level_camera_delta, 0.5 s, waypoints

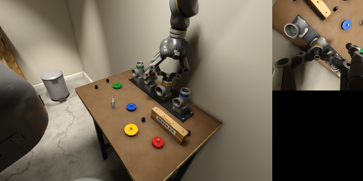R 152 319 523, -3 100 -1, -98 -3 20, 13, tips 0 -21 157, 30 95 176, 0 16 160, -30 95 176. Camera 458, 2 61 79, 100 -3 0

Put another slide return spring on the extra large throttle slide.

R500508500500500500487t500502500i500499501m500496498r500501499
